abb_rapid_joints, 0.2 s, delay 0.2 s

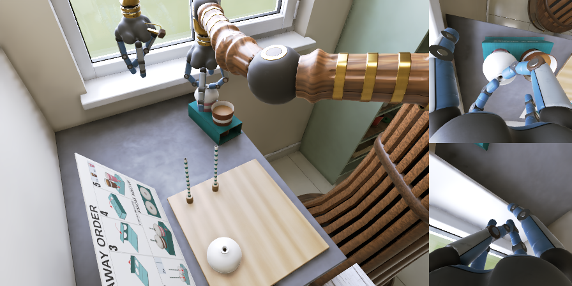R joints 40 96 -108 65 103 -76 9, 843 -377 1069, 0 0 -100, 97 24 0, 0, tips 0 27 160, 32 5 189, -1 35 190, -32 3 189. L joints -18 76 -84 61 75 -88 67, 613 -328 1000, 0 0 -100, -98 19 0, 16, tips 0 18 160, 116 0 177, 0 -17 159, -116 0 177. Torso joints 434. Base. Camera 630 488 1585, -4 -67 -74, -100 5 1
T_ROB_R: MoveAbsJ [39.6,95.7,-107.7,65.2,102.6,-76.3,9.2], vmax, fine, tool0;
T_ROB_R: g_MoveTo 0.0;
T_ROB_R: Set_thumb [0.0,27.4,160.5];
T_ROB_R: Set_index [31.8,5.1,189.0];
T_ROB_R: Set_middle [-1.0,35.5,189.9];
T_ROB_R: Set_ring [-32.1,3.3,189.4];
T_ROB_L: MoveAbsJ [-17.8,76.3,-84.2,60.8,74.9,-88.3,67.1], vmax, fine, tool0;
T_ROB_L: g_MoveTo 15.6;
T_ROB_L: Set_thumb [0.0,17.8,160.5];
T_ROB_L: Set_index [115.7,0.0,176.9];
T_ROB_L: Set_middle [-0.1,-17.4,159.5];
T_ROB_L: Set_ring [-115.9,0.0,176.8];
Set_torso [434.0];
Set_base [0.0,0.0,0.0];

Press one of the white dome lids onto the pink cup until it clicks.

T_ROB_R: MoveAbsJ [39.7,95.8,-107.6,65.5,102.6,-76.3,9.4], vmax, fine, tool0;
T_ROB_R: Set_thumb [0.0,28.5,159.5];
T_ROB_R: Set_index [31.9,5.1,189.0];
T_ROB_R: Set_middle [-1.0,33.3,189.0];
T_ROB_R: Set_ring [-31.7,3.5,190.0];
T_ROB_L: MoveAbsJ [-16.4,76.6,-83.7,63.7,74.9,-89.7,68.4], vmax, fine, tool0;
T_ROB_L: g_MoveTo 28.6;
T_ROB_L: Set_thumb [0.0,26.1,161.9];
T_ROB_L: Set_index [128.7,0.0,170.9];
T_ROB_L: Set_middle [-0.1,-26.1,161.9];
T_ROB_L: Set_ring [-127.9,0.0,170.8];
